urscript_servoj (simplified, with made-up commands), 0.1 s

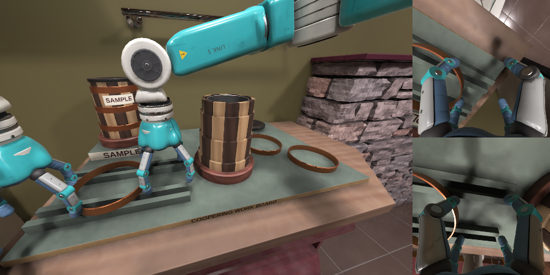R joints 85 30 -89 94 -94 74 37, 430 -60 48, 0 -1 -100, -72 -69 0, 100, tips 0 -56 123, 58 0 123, 0 58 123, -57 0 123. L joints 72 45 -77 107 -101 82 -128, 412 145 49, 0 0 -100, -91 42 0, 101, tips 0 58 123, 56 0 124, 0 -57 123, -58 0 123. Torso joints 451. Base. Head -24 26. Camera 160 -38 256, 82 -37 -43, -41 -91 0
right: servoj([1.4824, 0.5298, -1.5478, 1.6350, -1.6344, 1.2839, 0.6431])
right: rq_move(53)
right: set_thumb([0.000, -0.056, 0.123])
right: set_index([0.058, 0.000, 0.123])
right: set_middle([0.000, 0.058, 0.123])
right: set_ring([-0.057, 0.000, 0.123])
left: servoj([1.2543, 0.7767, -1.3445, 1.8705, -1.7706, 1.4265, -2.2317])
left: rq_move(50)
left: set_thumb([0.000, 0.058, 0.123])
left: set_index([0.056, 0.000, 0.124])
left: set_middle([0.000, -0.057, 0.123])
left: set_ring([-0.058, 0.000, 0.123])
set_torso([0.451])
set_base([0.000, 0.000, 0.0000])
set_head([-0.4263, 0.4491])

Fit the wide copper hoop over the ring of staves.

right: servoj([1.4988, 0.5400, -1.5298, 1.6561, -1.6128, 1.2939, 0.6345])
right: rq_move(45)
right: set_thumb([0.000, -0.059, 0.123])
right: set_middle([0.000, 0.057, 0.124])
left: servoj([1.2770, 0.7799, -1.3288, 1.8809, -1.7484, 1.4420, -2.2200])
left: rq_move(48)
left: set_index([0.059, 0.000, 0.123])
left: set_middle([0.000, -0.058, 0.124])
left: set_ring([-0.058, 0.000, 0.124])
set_base([0.000, 0.000, 0.0005])
